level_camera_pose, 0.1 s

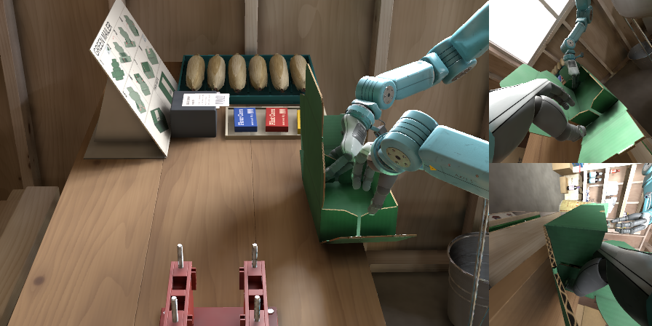R 166 748 1302, -73 68 -6, 7 -2 -100, 0, tips 11 40 123, 18 52 125, 4 52 124. L 217 633 1032, -14 98 15, 12 17 -98, 47, tips 15 -16 125, 21 -77 125, 4 -80 125. Base. Camera 772, 0 48 88, 100 0 0
R542687575427568494507498400000t500500500i500500500m500500500 L554658508486598515512517402047t500500500i500500500m500500500 B500500500

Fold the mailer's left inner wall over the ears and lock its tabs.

R541690576427568495507500400000t507522491i501485493m500494497 L554659496487596525506525403042t500499500i500501500m500504500
